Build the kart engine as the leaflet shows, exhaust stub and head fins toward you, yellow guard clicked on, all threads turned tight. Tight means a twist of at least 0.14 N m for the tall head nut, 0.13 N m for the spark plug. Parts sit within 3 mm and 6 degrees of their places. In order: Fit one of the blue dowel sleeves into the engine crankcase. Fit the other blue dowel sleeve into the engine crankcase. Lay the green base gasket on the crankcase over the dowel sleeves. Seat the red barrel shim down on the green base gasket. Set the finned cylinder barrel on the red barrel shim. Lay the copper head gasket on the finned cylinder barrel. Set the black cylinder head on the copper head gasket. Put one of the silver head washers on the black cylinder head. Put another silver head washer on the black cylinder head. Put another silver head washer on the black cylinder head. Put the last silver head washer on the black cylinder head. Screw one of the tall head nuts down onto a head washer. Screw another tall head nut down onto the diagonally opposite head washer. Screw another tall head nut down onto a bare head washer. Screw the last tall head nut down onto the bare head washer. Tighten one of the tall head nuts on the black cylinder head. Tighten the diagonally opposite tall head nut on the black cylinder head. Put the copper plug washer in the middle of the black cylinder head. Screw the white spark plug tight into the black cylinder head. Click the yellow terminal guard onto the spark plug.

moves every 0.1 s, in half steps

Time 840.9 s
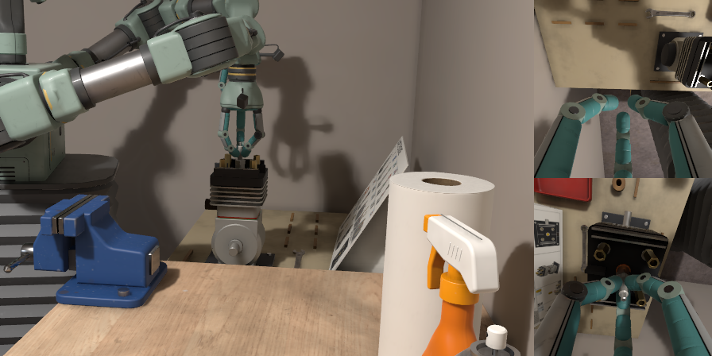C512 R488557591500600500416500554004t500491645i509505645m492505644e472501522 L485536644500600500543500410015t500515646i513492646m487492646e425487679

R497492497500646500500
R495492497500646500500
R497492497500646500500
R495492497500646500500
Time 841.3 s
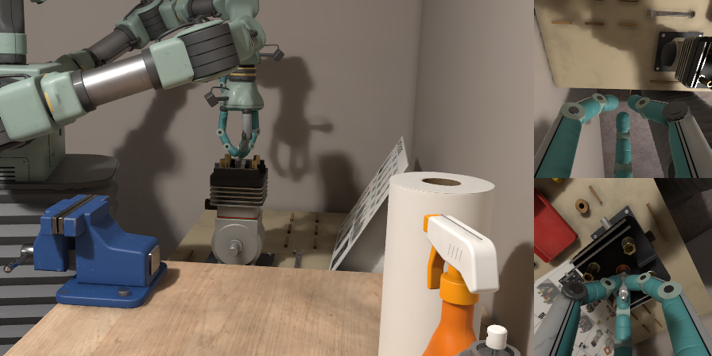C512 R487557591500600500478500598004t500491645i509505645m492505644e473504522 L485536644500600500543500410015t500515646i513492646m487492646e425487679

R498492498500646500500e507526505
R496492499500638500500
R498492498500602500500
hold
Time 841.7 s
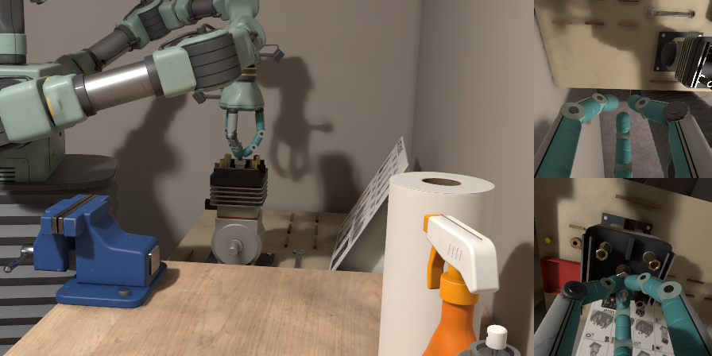C512 R487557591499600500545500589004t500490645i509505645m492505644e474507522 L485536644500600500543500410015t500515646i513492646m487492646e425487679

hold
hold
hold
Ri472484476m525482477
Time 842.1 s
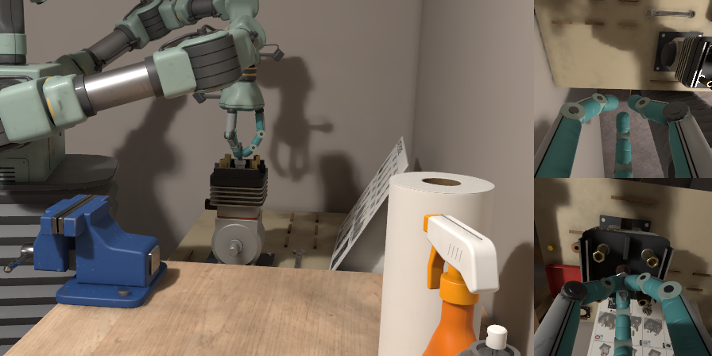C512 R487557591499600500550500587004t500490645i509505645m492505644e475508523 L485536644500600500543500410015t500515646i513492646m487492646e425487679

Rt500512493i484491490m514490490
R498492498502496498500t500501500i499500500m501500500
R497492497502486498500t500499500i501501500m499501500
R497494497500472500500t500498500i502502500m498502500
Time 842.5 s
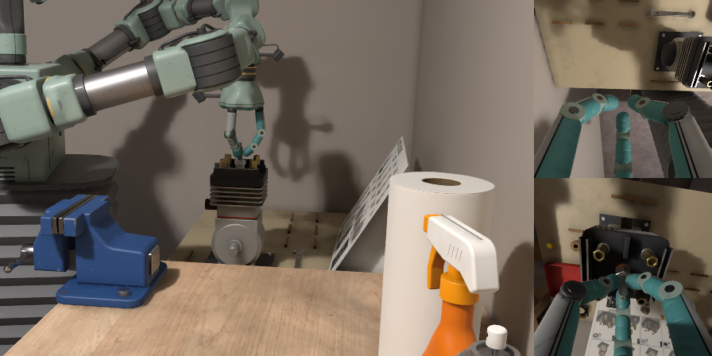C512 R487557591500600500547499588009t500488646i511506646m490506645e474508522 L485536644500600500543500410015t500515646i513492646m487492646e425487679

R497496497500444500500t500497499i503502499m498502499
R497500497498410500500t500493500i506504500m494504500
R498500498500380500500t500493501i506503501m493504501
R497498497500364500500t500494501
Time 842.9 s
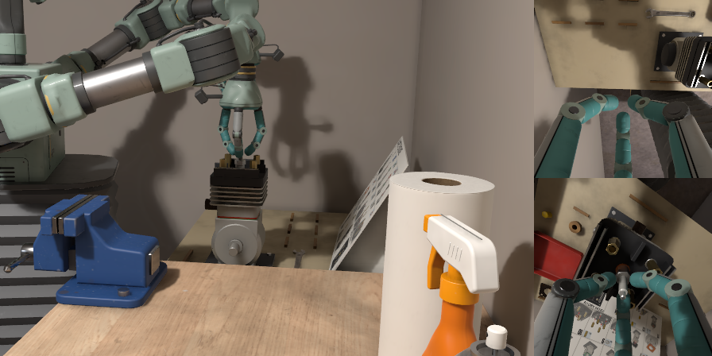C512 R487557591500600500502500600022t500481646i516510646m484510645e474505522 L485536644500600500543500410015t500515646i513492646m487492646e425487679

R497498497500358500500i503501501
R497498497500356500500t500498500m498501501
R497498497500354500500
R498498498500354500500i501501500
